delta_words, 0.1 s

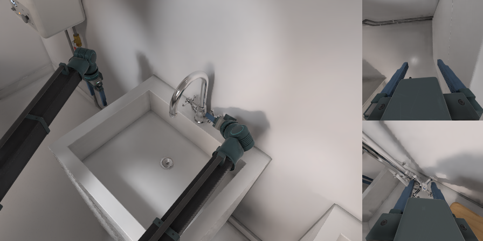R 146 853 666, -23 58 78, 87 48 -10, 46. L -355 953 852, 0 100 0, 73 0 -69, 80. Camera 1048, 2 79 61, 100 -2 0

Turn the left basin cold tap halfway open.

R down 1 tipaway 0 close 22 L right 0 tipaway 0
